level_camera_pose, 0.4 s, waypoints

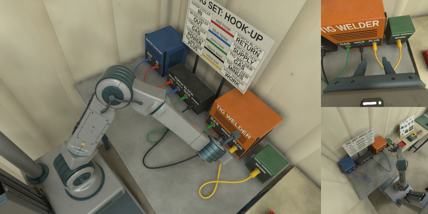R 303 810 374, 50 79 35, 56 1 -83, 46. Base. Camera 1852, 4 81 58, 100 -5 0
R576702343550579535556501417046 B500500500

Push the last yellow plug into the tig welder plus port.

done
